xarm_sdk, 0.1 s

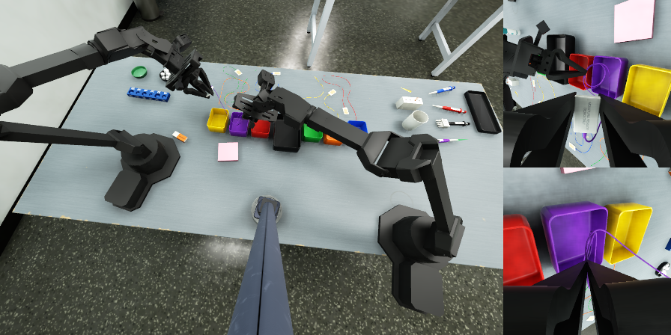R 290 170 952, 20 53 -82, -23 84 49, 0. L 266 276 1055, 11 -66 -75, -16 73 -66, 19. Camera -106 17 1503, 36 11 -93, 30 -95 0
right.set_servo_cartesian([290.0, 169.9, 951.9, 149.5, 17.0, -174.2])
right.set_gripper_position(0)
left.set_servo_cartesian([266.3, 275.6, 1054.6, -138.3, -1.3, -169.0])
left.set_gripper_position(245)

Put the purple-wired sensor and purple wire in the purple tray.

right.set_servo_cartesian([287.1, 177.0, 936.6, 148.9, 17.2, -174.1])
left.set_servo_cartesian([265.2, 271.6, 1041.5, -139.4, -1.4, -168.8])
left.set_gripper_position(205)
